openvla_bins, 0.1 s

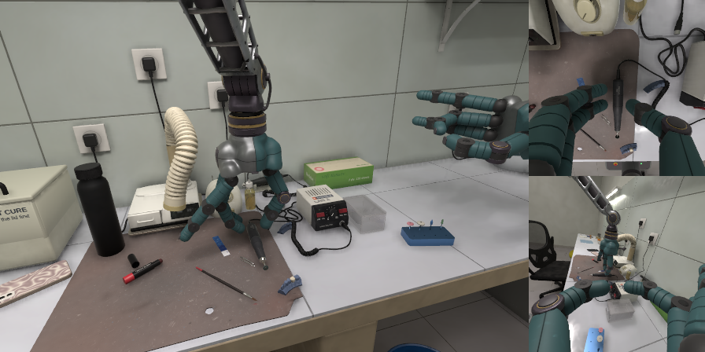R 397 -91 643, -99 7 13, 7 -57 82, 27, tips 0 -29 208, 37 164 207, 0 26 210, -37 164 207. L -30 116 721, 3 92 40, 97 -12 21, 38, tips 0 34 231, 37 -32 234, 0 -32 234, -37 -163 207. Camera 1198, -4 -93 -38

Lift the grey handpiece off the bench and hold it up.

128 128 128 128 128 128 33 128 128 128 128 128 128 128 128 128 128 128 128 128 133 130 128 128 128 42 128 130 128 128 127 128 128 127 128 128 128 128
